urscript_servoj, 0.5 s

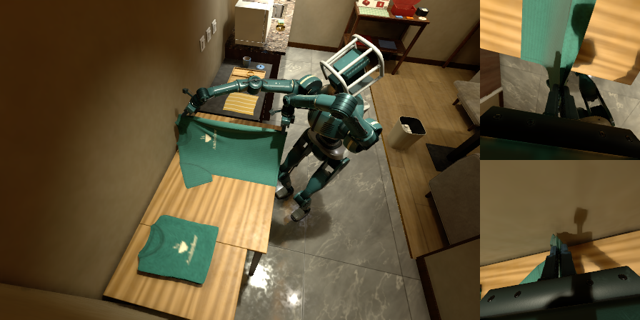R joints 98 29 -114 24 -92 54 -135, 735 -497 264, 53 -38 -76, -67 -74 -10, 7. L joints 139 -10 -111 103 -45 64 48, 285 -92 263, 6 8 -99, -67 -73 -10, 7. Torso joints 414. Base. Camera 959 542 1159, -32 -51 -80, -87 49 3
servoj([1.7153, 0.5067, -1.9919, 0.4168, -1.5983, 0.9374, -2.3539]) # right
rq_move(239) # right
servoj([2.4263, -0.1796, -1.9418, 1.7910, -0.7854, 1.1087, 0.8395]) # left
rq_move(240) # left
set_torso([0.414])
set_base([0.000, 0.000, 0.0000])

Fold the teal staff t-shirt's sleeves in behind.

servoj([1.8772, 0.5762, -2.0051, 0.6074, -1.6422, 1.0289, -2.1918]) # right
rq_move(237) # right
servoj([2.5243, -0.0369, -1.8793, 1.8067, -0.7663, 1.2996, 0.7267]) # left
rq_move(238) # left
set_base([0.000, 0.000, 0.0003])
